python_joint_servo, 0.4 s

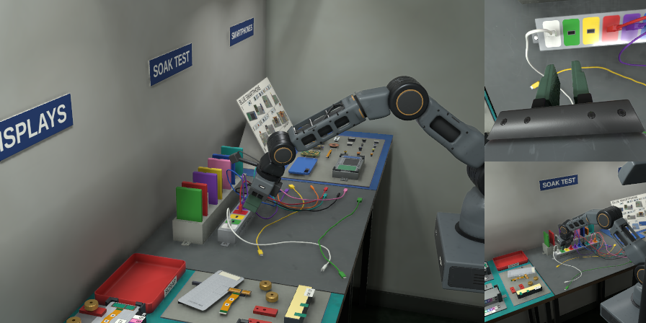R joints -10 44 76 -14 37 18, 685 80 109, 42 -8 -90, 0 -100 8, 20. Torso joints 503. Base. Camera 374 1641 802, 20 -92 -34, -98 -21 0
arm.servo_j([-0.171, 0.773, 1.324, -0.250, 0.640, 0.322])
arm.gripper.move(0.020)
torso.move(0.503)
base.move(0.000, 0.000, 0.000)

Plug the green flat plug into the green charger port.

arm.servo_j([-0.107, 0.577, 1.510, -0.295, 0.907, -0.052])
arm.gripper.move(0.030)
